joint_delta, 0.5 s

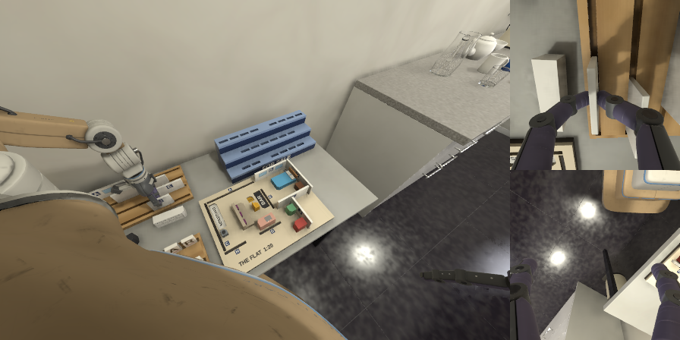R joints 127 49 -118 137 -74 17 84, 281 -301 280, 0 0 -100, 0 100 0, 126, tips 0 -74 146, 0 74 147. L joints 82 90 -120 111 -53 -13 -16, 194 514 69, 0 0 -100, 53 85 0, 1, tips 0 8 145, 0 -10 146. Torso joints 560. Base. Head 29 52. Camera 83 38 663, 54 30 -79, 48 -88 0

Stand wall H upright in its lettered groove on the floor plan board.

R499500500498500500499500t500500500i500500500 L535450573612370483674499t500475485i500538474 B500500500 E499500
